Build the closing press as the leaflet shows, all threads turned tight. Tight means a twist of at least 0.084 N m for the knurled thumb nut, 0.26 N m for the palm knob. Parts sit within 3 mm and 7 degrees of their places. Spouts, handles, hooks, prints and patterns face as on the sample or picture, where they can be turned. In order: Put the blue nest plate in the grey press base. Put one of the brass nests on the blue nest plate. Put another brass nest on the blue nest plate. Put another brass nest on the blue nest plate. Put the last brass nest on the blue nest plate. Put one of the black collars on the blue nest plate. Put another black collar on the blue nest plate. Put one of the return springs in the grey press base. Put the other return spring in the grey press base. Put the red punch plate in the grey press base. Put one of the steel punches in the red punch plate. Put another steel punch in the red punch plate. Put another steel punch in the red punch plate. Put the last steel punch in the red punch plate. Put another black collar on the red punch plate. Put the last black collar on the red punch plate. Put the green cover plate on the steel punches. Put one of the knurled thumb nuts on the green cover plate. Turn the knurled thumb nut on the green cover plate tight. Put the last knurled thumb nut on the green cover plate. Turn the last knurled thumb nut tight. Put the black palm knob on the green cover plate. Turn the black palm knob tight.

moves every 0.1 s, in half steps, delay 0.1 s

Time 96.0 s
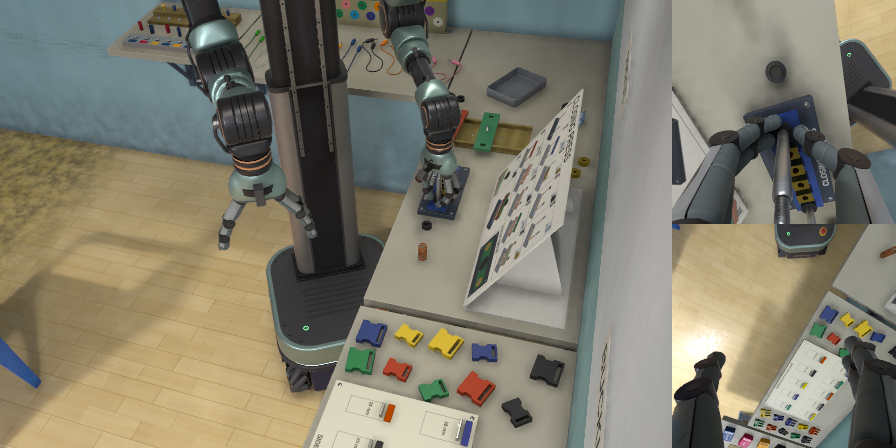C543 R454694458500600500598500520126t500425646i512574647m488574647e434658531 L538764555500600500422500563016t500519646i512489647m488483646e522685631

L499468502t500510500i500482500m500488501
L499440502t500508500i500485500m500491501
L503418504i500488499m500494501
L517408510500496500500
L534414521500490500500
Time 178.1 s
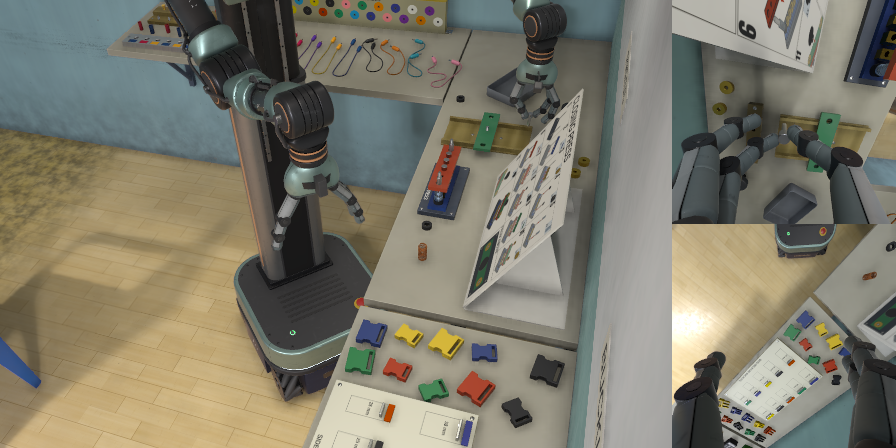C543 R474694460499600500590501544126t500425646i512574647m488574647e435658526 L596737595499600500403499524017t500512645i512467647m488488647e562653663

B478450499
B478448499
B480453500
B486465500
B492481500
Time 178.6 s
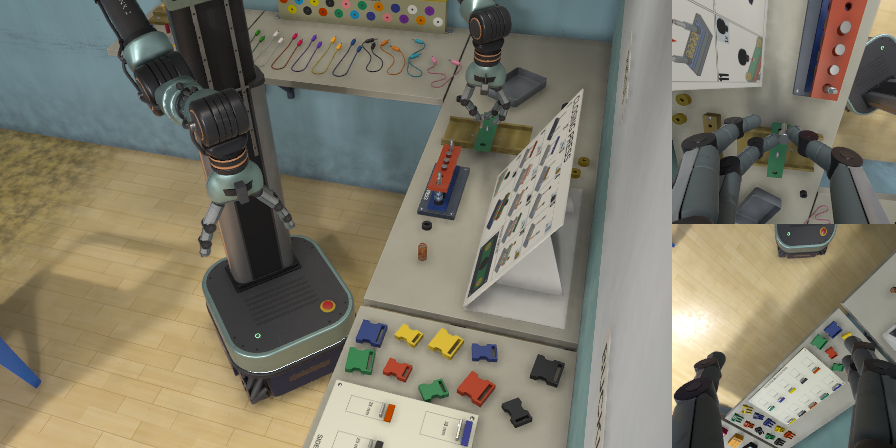C543 R443694459500600500590500544126t500425646i512574647m488574647e409659525 L566734593500600500403500524017t500512645i512467647m488488647e536653662

hold
hold
hold
hold
hold
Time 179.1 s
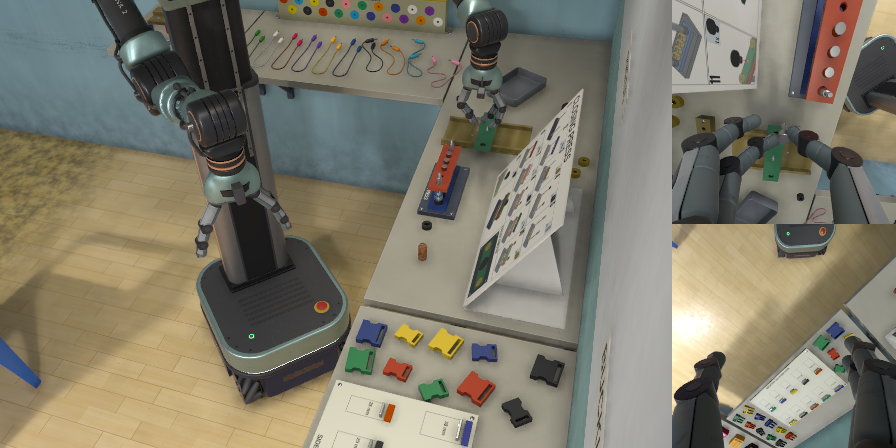C543 R444694459499600500590501544126t500425646i512574647m488574647e404658525 L566736593499600500403499524017t500512645i512467647m488488647e530653661

hold
hold
hold
hold
hold
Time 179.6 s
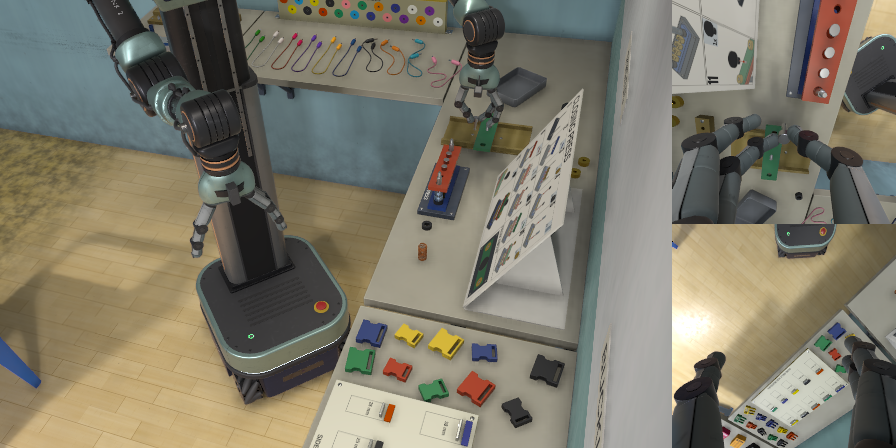C543 R442694459500600500590500544126t500425646i512574647m488574647e404658525 L564735593499600500403499524017t500512645i512467647m488488647e530653661

L489494491
L478492478500498500500
L462488456
L451488436500496500500
L440488419500494500500
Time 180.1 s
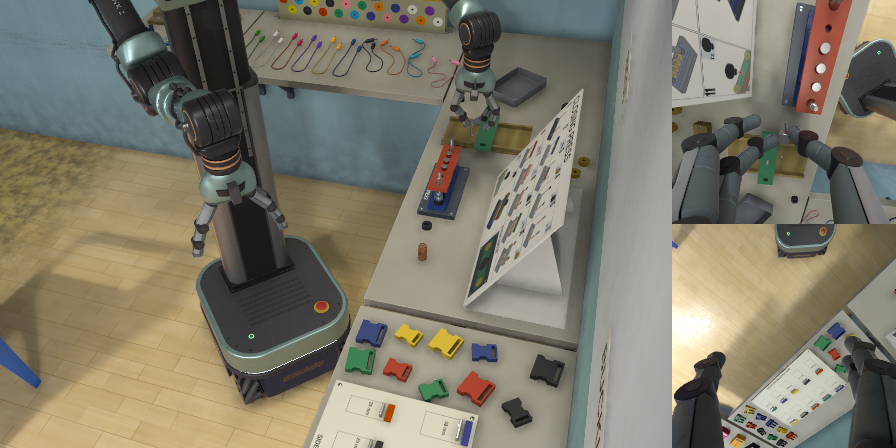C543 R442694459500600500590500544126t500425646i512574647m488574647e404658525 L560734587499600500403499523017t500512645i512467647m488488647e528657659

L435490411500494500500
L436496414501494498500
L439504420499494497500
L451516441
L466526458500498500500
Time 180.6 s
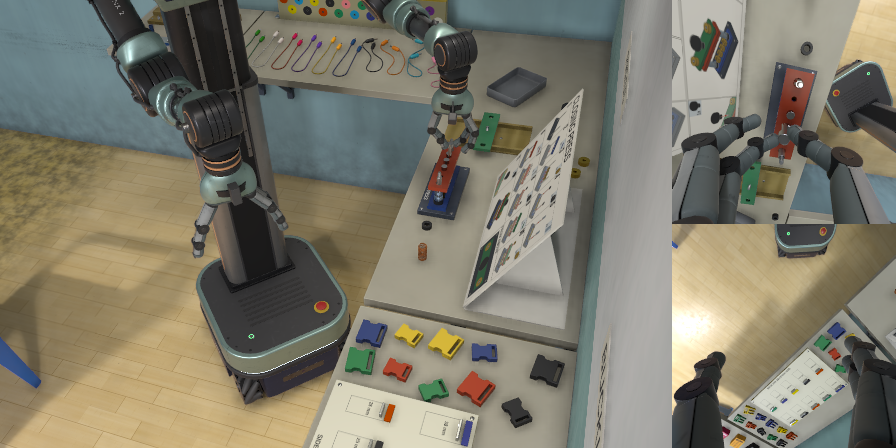C543 R442694458500600500590500544126t500425646i512574647m488574647e404658525 L544734565500600500402500518017t500512645i512467647m488488647e513677640

L479526479500498500500
L490520492
L497512501
hold
hold
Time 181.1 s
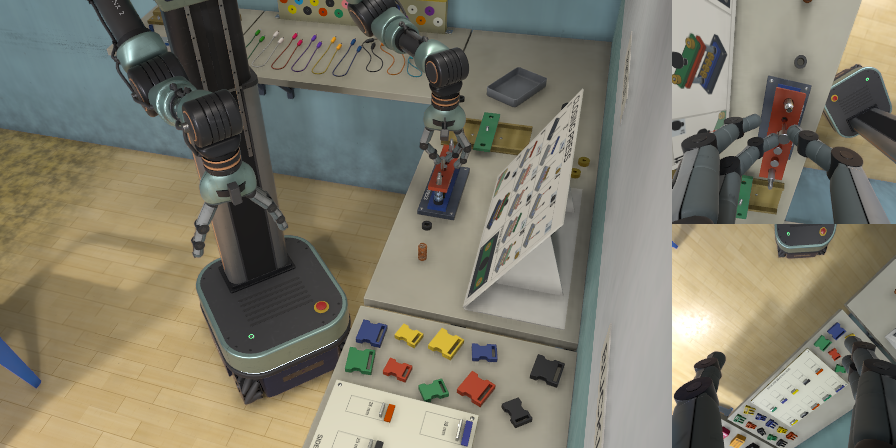C543 R442694459500600500590500544126t500425646i512574647m488574647e404658525 L541740561500600500401500517017t500512645i512467647m488488647e505681633

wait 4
L497500501
L495504497503498499500
L495508497504498497500
L495510497504500497500
L497510501
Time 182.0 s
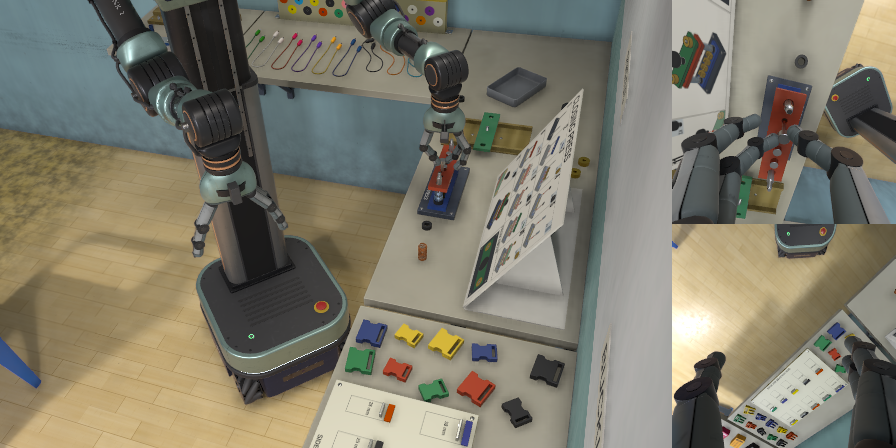C543 R442694459500600500590500544126t500425646i512574647m488574647e404658525 L541741561500600501401500516017t500512645i512467647m488488647e504682631

L497510501
L499510502
L499510502
L497506501
hold
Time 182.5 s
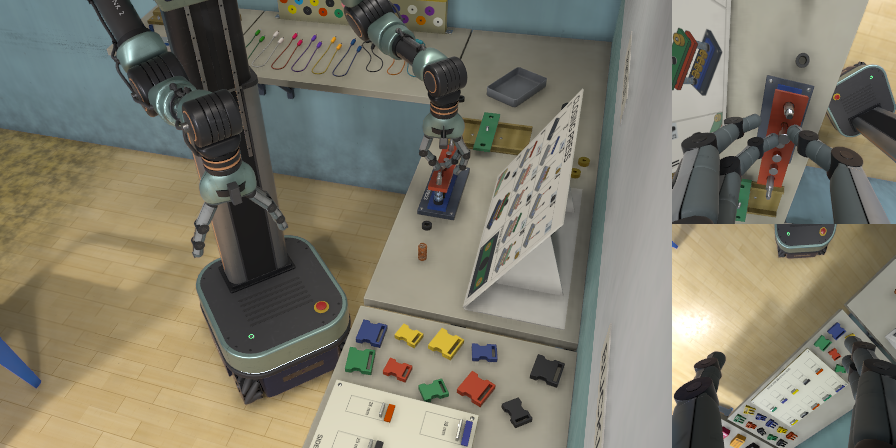C543 R442694459500600500590500544126t500425646i512574647m488574647e404658525 L541744561501600502401501516017t500512645i512467647m488488647e503682630

L497498501
hold
L499500502
L498510503
L496520503
L497522501
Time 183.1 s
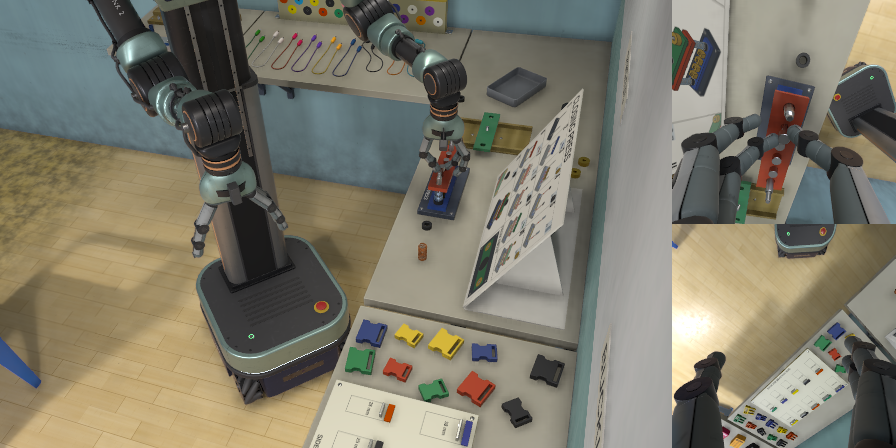C543 R442694459500600500590500544126t500425646i512574647m488574647e404658525 L541746560501600502401501516017t500512645i512467647m488488647e502682630

L498518499
L499510502
hold
Lt500501500m500501500
Lm500501499
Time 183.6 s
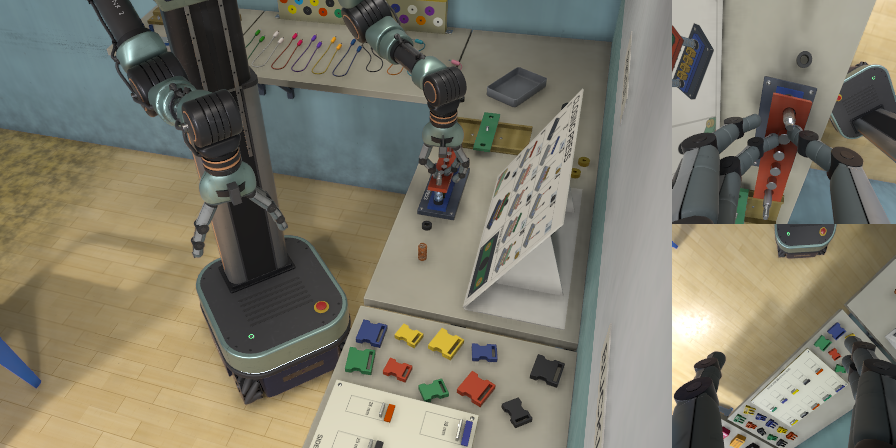C543 R442694459500600500590500544126t500425646i512574647m488574647e404658525 L540750560501600502401501516017t500512645i512467647m488488647e502683629

hold
L499498502t500499500m500501500
Lt500499500i500499500m500499500
Lt500501500i500497500m500498500
L499496502t500503500i500496500m500497500
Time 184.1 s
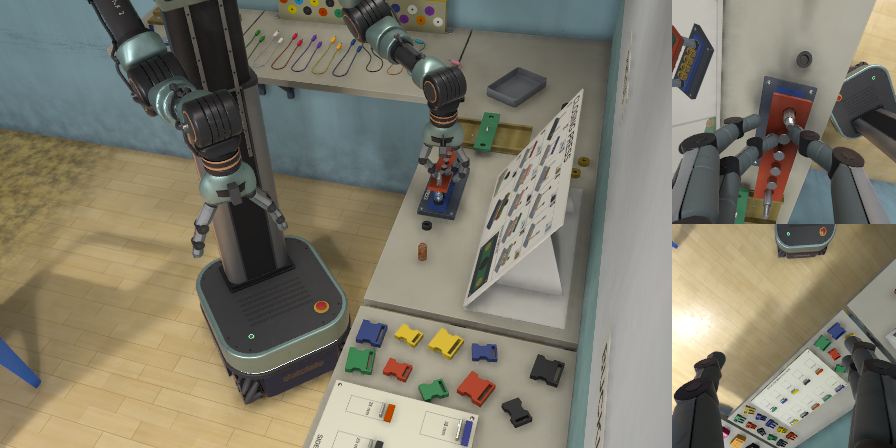C543 R442694459500600500590500544126t500425646i512574647m488574647e404658525 L541750560501600502401501516019t500513645i512467647m488487647e502683629

L499488502t500505500i500495500m500496500
L496474500t500518500i500489500m500484500
L491452491500504500500t500516500i500493500
L485440478500510500500t500512500i500497500m500488500
L472454452499516502500i500503500
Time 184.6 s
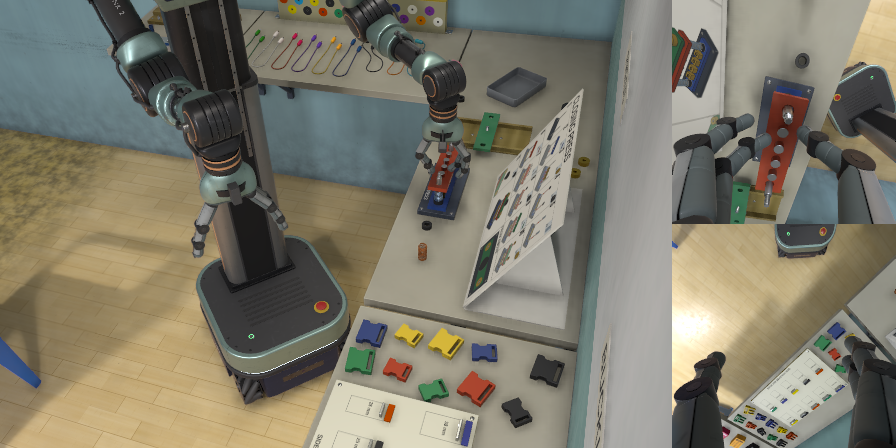C543 R442694459500600500590500544126t500425646i512574647m488574647e404658525 L540745560501600502401501517042t500526646i512458647m488475647e502683629

L460484432499518502500t500501500i500506500
L459528429499518502500i500507500
L468564446498518499500i500507500
L476582464498518499500i500507500
L484580480497516501500i500507500
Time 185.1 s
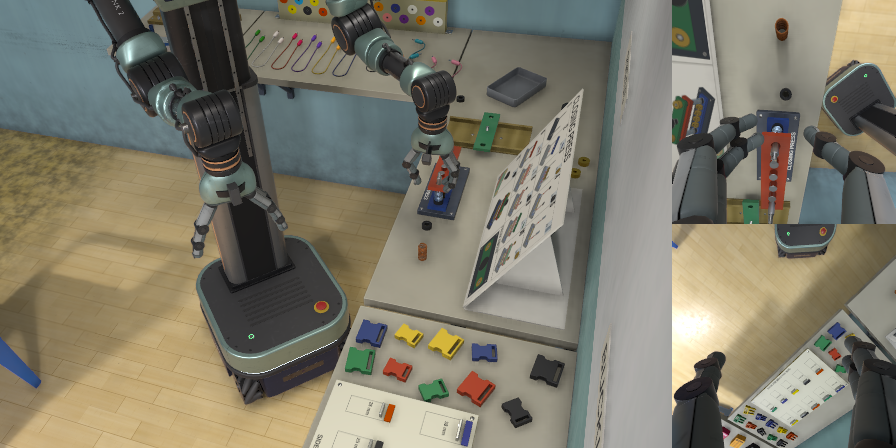C543 R442694458500600500590500544126t500425646i512574647m488574647e404658525 L532746545500600501405500532046t500531646i512464647m488470647e495684615

L491568491497512501500
L496554495497510501500
L498536499498506499500
L497522501498504499500
hold
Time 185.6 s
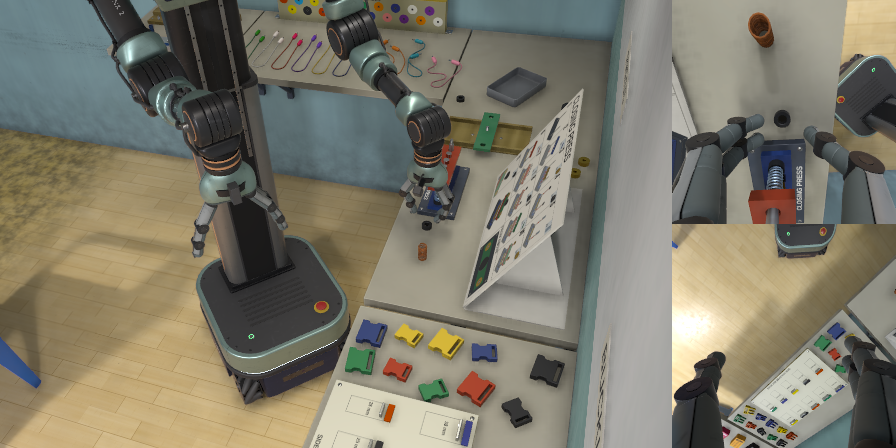C543 R442694459500600500590500544126t500425646i512574647m488574647e404659525 L530763542500600500409499542043t500531646i512470647m488470647e492683609

L499500502
L499498502500500500500
hold
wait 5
L500504500t500495500i500506500m500506500
L500512500
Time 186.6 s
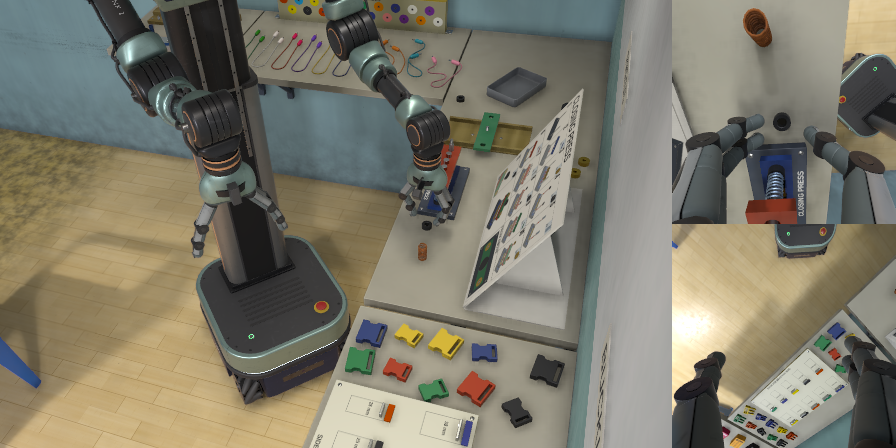C543 R442694458500600500590500544126t500425646i512574647m488574647e404658525 L530764541500600500410500543043t500531646i512471647m488470647e492683609

L498522499t500495500i500506500
L497526501t500495500i500506500m500506500
L499522502t500495500i500506500m500506500
L499512502t500495500i500506500m500506500
Lt500495500i500506500m500506500
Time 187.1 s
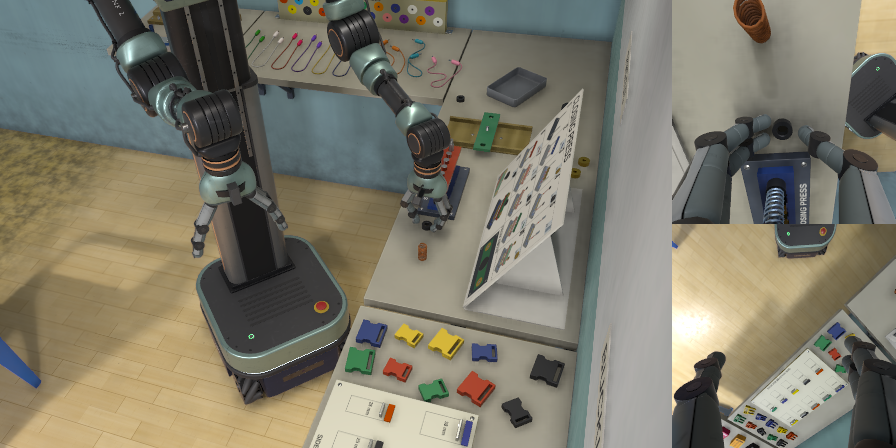C543 R442694458500600500590500544126t500425646i512574647m488574647e404658525 L530769541500600500410500543028t500523646i512479647m488478647e493683606

L497500501t500495500i500506500m500506500
Lt500495500i500506500m500506500
Lt500495500i500506500m500507500
Lt500500499i500506499m500501499
Lt500495498i500504498m500505498
